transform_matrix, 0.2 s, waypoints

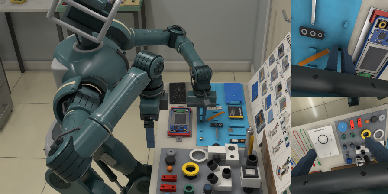R 270 -306 327, 0 0 -100, -1 100 0, 110. L 406 132 27, 0 0 -100, -100 0 0, 9. Base. Camera 397 -1193 1061, -13 81 -57, 99 11 -6
right matrix: -1.000 -0.009 -0.003 0.270 -0.009 1.000 0.003 -0.306 0.003 0.003 -1.000 0.327; gripper: 0.110
left matrix: 0.003 -1.000 0.003 0.406 -1.000 -0.003 -0.004 0.132 0.004 -0.003 -1.000 0.027; gripper: 0.009
base: 0.000 0.000 0.000

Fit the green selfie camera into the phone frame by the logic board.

left matrix: 0.003 -1.000 0.003 0.406 -1.000 -0.003 -0.004 0.132 0.004 -0.003 -1.000 0.026; gripper: 0.006
